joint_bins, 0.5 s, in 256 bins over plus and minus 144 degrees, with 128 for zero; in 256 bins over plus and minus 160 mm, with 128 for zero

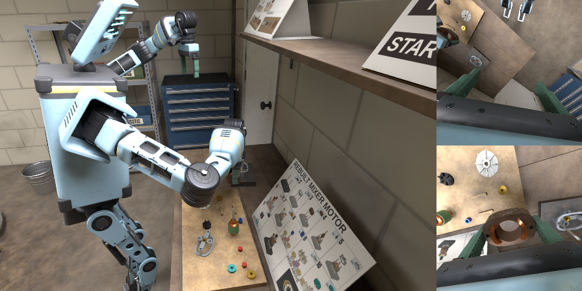R joints 59 55 -52 106 70 -99 69, 427 -330 965, -1 0 -100, 46 89 0, 88. L joints 121 7 -73 71 -74 115 -109, 432 11 1317, 0 0 -100, 0 100 0, 110. Torso joints 512. Base. Camera -54 -992 1547, 46 74 -48, 84 -54 -2

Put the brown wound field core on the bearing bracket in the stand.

141 110 122 107 126 125 130 171 128 128 128 128 128 128 128 255 128 128 128 128
